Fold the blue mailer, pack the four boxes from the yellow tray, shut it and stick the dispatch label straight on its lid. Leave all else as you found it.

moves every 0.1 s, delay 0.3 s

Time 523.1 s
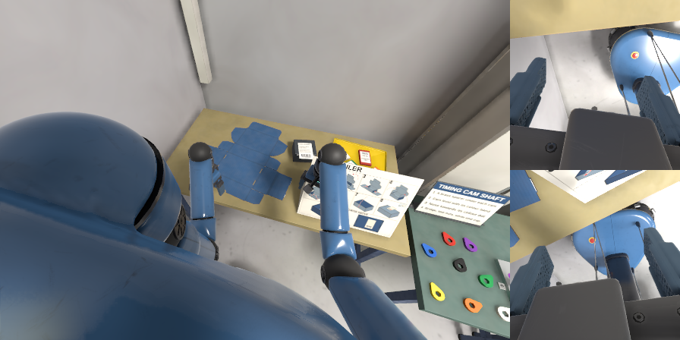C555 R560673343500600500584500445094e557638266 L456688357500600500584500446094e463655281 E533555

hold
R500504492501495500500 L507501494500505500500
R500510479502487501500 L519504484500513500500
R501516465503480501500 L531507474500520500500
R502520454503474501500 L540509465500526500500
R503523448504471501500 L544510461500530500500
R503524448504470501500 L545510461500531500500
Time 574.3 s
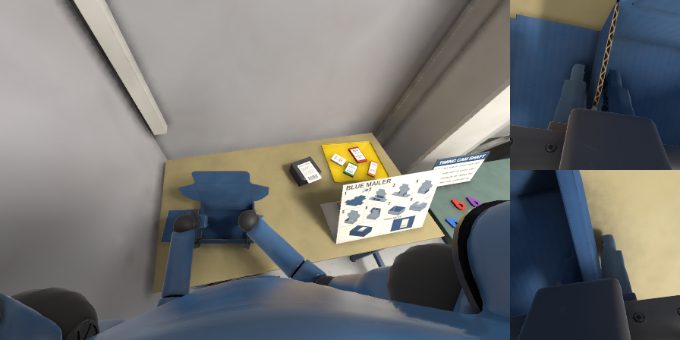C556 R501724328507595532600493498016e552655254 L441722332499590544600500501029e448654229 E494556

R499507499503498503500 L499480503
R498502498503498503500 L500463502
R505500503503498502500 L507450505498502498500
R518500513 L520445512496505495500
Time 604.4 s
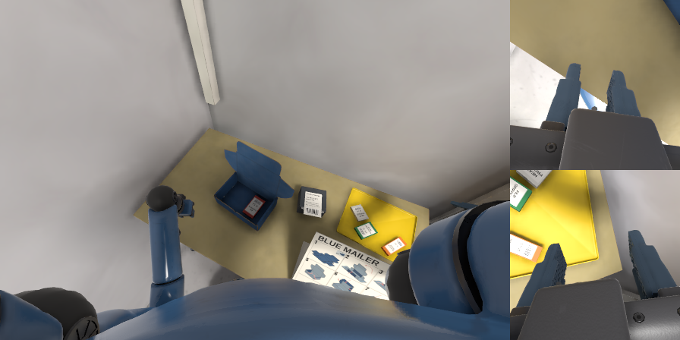C556 R667667315474577558536452580065e606638263 L436685321500598518600500501030e448655236 E494556

R459554506483474502500
R456551503482475502500
R457548501481476503500
R464541500484479503500
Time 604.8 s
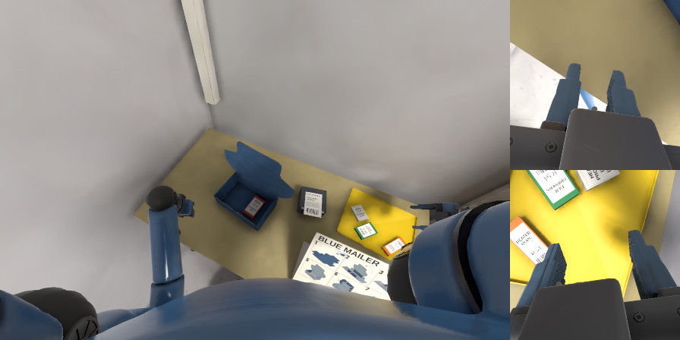C556 R653692320454586523500474597065e607635274 L437685321500598518600500501030e448655236 E494556

R473533500487484502500
R484520500492490501500
hold
hold
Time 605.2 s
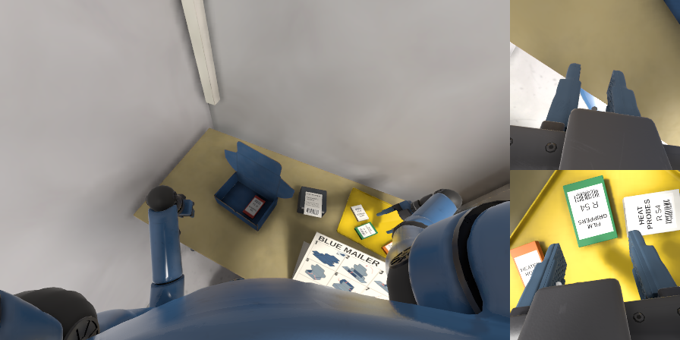C556 R637711320449585486470498595065e607629286 L437685321500598518600500501030e448655236 E494556

hold
hold
R493504497
R487509495
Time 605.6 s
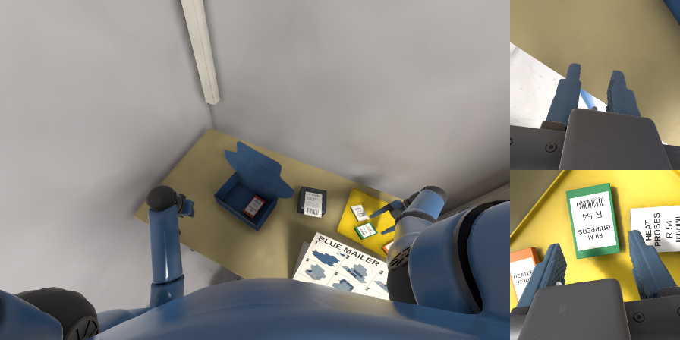C556 R636713320449584482467500594065e607628289 L437685321500598518600500501030e448655236 E494556

R484510494
R485509495
R484509494
R486509494
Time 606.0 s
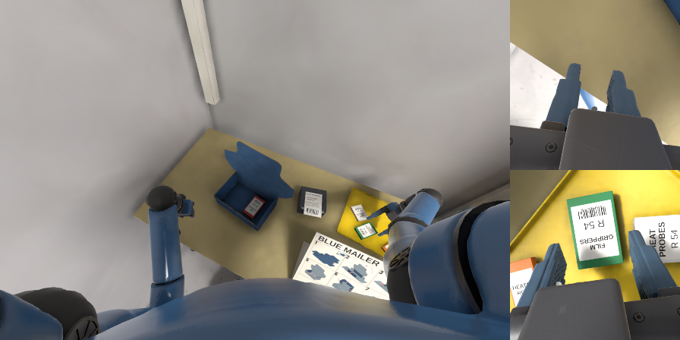C556 R631716318449584482467500594065e602633285 L437685321500598518600500501030e448655236 E494556

R491509496
R497508499
R500508500
R501508500
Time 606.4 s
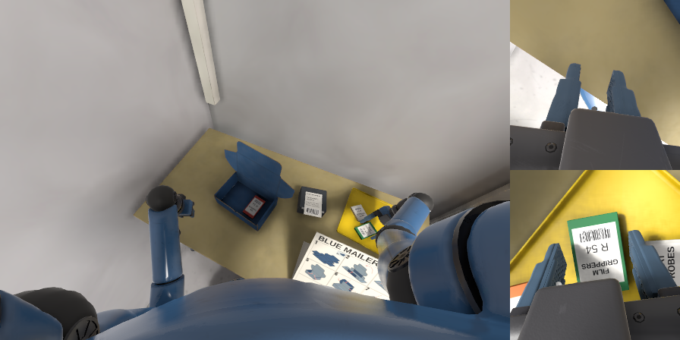C556 R626720316449584482467500594065e597638283 L437685321500598518600500501030e448655237 E494556

hold
hold
hold
R500500500500500500497
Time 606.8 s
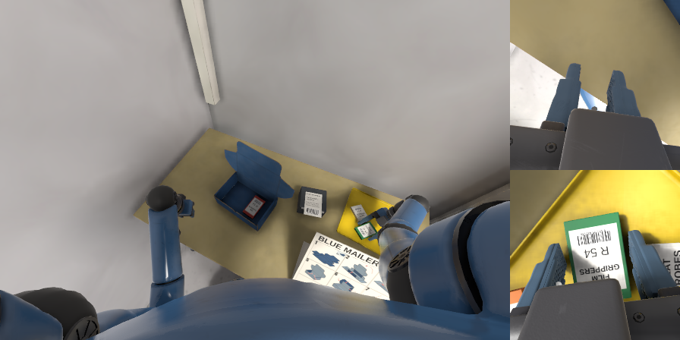C556 R626723316449584482467500594065e599636284 L436685321500598518600500501030e448655236 E494556

hold
hold
R500500500500500500497
hold
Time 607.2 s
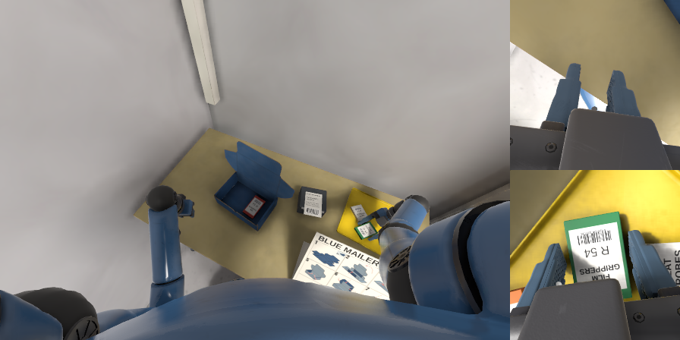C556 R626723316449584482467500594062e599636284 L437685321500598518600500501030e448655236 E494556

R499499500500500500497
hold
R500500500500500500497
hold
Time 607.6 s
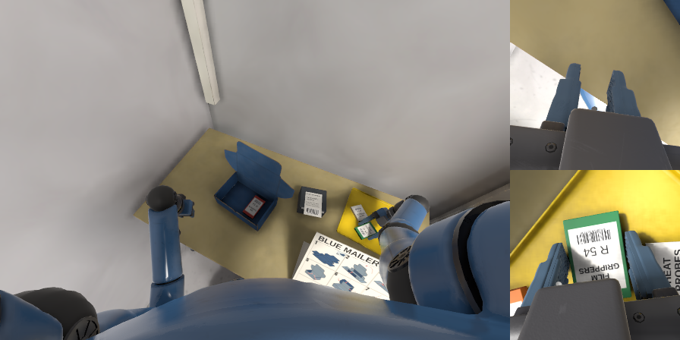C556 R626723316449584482467500594056e599636284 L437685321500598518600500501030e448655236 E494556

hold
R500499500
R500496500
R500491500
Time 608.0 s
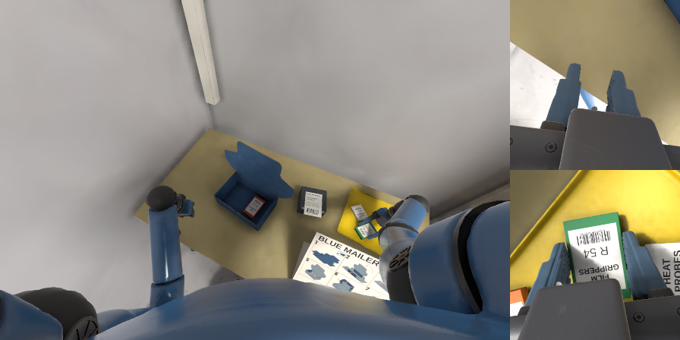C556 R626723317449584482467500594055e599636284 L437685321500598518600500501030e448655236 E494556

R500484500
R500479499
R500485499
hold
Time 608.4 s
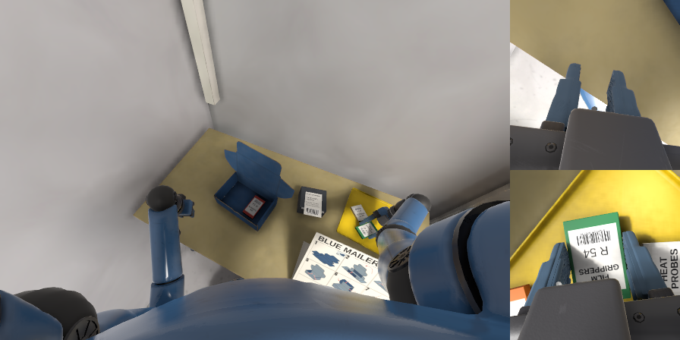C556 R626719316449584482467500594055e596638282 L436685321499598518600500501030e448655236 E494556

R500499500
hold
R503498500
R515493498504504501500
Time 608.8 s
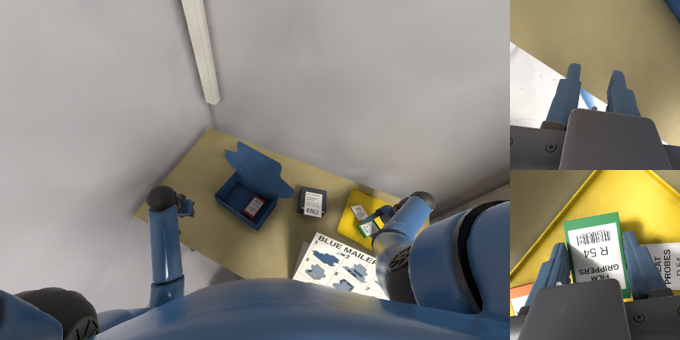C556 R626715316449584482467500594055e595640281 L437685321500598518600500501030e448655236 E494556

R529485496508509501500
R543475492512513500500
R551467488514516498500
R552462485514518497500
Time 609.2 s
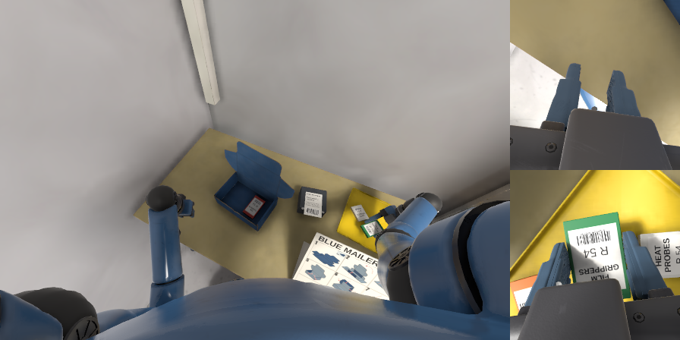C556 R632712315448585491473494596055e599638279 L437685321500598518600500501030e448655236 E494556

R549459483514519496500
R546455482514521495500
R542453481514522495500
R537450480514525495500
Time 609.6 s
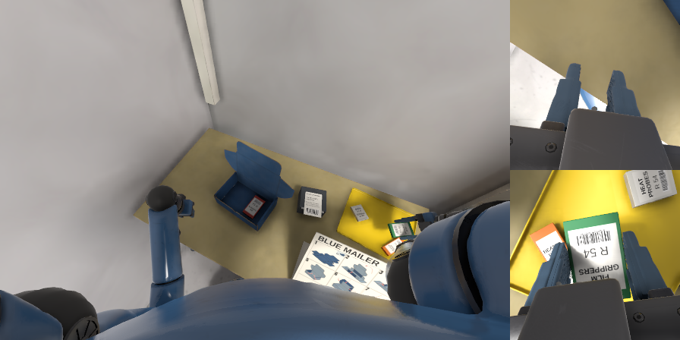C556 R654696310453585523498474596055e607636270 L436685321500598518600500501030e448655236 E494556

R529449479514527495500
R508455482511527496500
R486464487507527497500
R464475494503524499500
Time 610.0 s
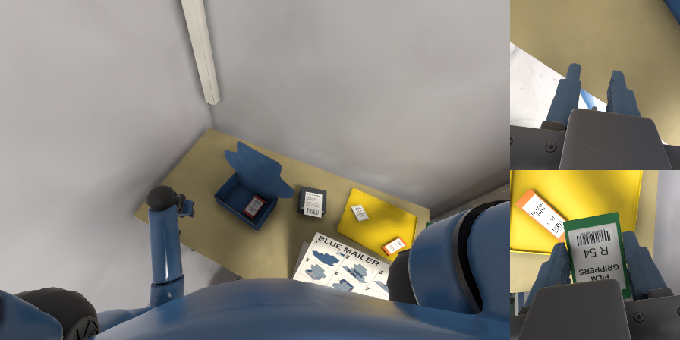C556 R671674301475580554529453583055e607638258 L436685321500598518600500501030e448655236 E494556

R446487502499520502500
R436497509496516504500
R434504513494513504500
R435507516492510505500
